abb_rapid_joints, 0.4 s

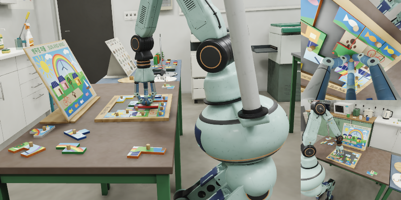R joints 32 11 137 14 24 -136, 249 -172 44, 0 0 -100, -4 100 0, 6, tips 0 -11 146, 11 6 146, -9 5 146. Torso joints 195. Base. Camera 96 1158 402, 10 -96 -26, -99 -9 -6
MoveAbsJ [31.9,11.1,136.7,13.6,24.0,-136.0], vmax, fine, tool0;
g_MoveTo 6.1;
Set_thumb [0.0,-10.7,146.0];
Set_index [10.9,5.6,146.3];
Set_middle [-8.6,5.2,146.5];
Set_torso [195.0];
Set_base [0.0,0.0,0.0];

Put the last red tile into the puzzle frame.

MoveAbsJ [31.8,12.5,135.9,15.3,24.1,-136.3], vmax, fine, tool0;
g_MoveTo 3.2;
Set_thumb [0.0,3.9,137.2];
Set_index [-11.0,-5.5,132.3];
Set_middle [12.0,-5.7,132.2];
Set_base [0.0,-0.2,0.0];
